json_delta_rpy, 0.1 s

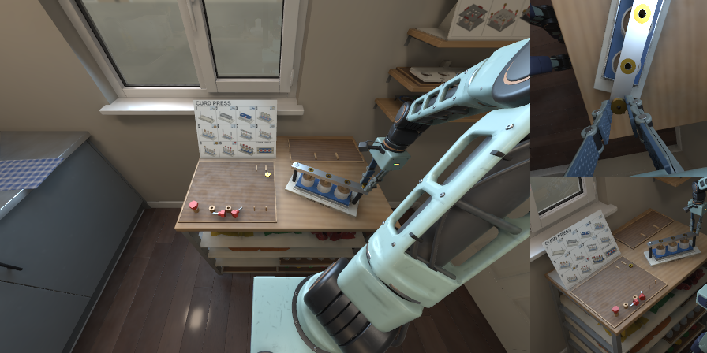R 420 -250 1036, 0 0 -100, 100 5 0, 25. Base. Camera -2 136 1562, 65 0 -76, 1 -100 0

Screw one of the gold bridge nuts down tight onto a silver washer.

{"arm": {"rotation": {"roll": 0.5, "pitch": 0.0, "yaw": -11.8}, "grip": 0.11}}
